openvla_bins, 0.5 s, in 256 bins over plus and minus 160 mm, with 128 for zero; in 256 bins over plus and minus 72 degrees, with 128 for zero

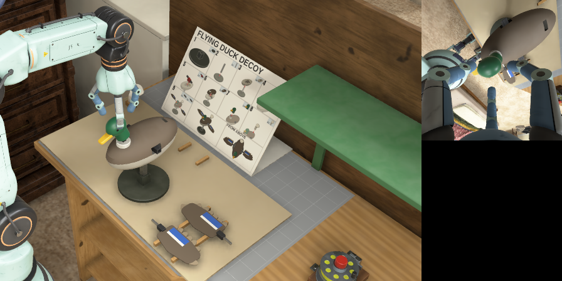R -233 -66 1498, -5 74 67, 96 23 -17, 62, tips 0 -39 146, 34 20 147, -33 19 146. Base. Camera 1268, 6 -75 -66

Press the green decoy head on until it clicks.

126 148 145 128 128 128 111 128 128 128 128 128 128 128 128 128 128 128 128
